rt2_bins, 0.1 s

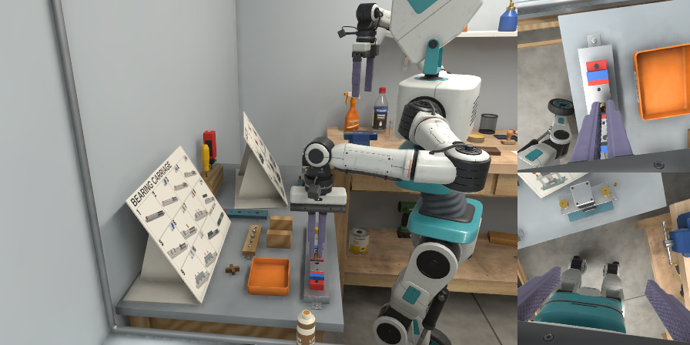R 302 -38 387, 0 0 -100, 0 -100 0, 128. L 193 579 84, 0 1 -100, 90 43 0, 8. Base. Camera -161 1408 623, 50 -80 -34, -85 -52 -2

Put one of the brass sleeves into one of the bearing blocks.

0 128 128 128 128 128 128 0 128 128 128 128 128 127 255 128 128 128
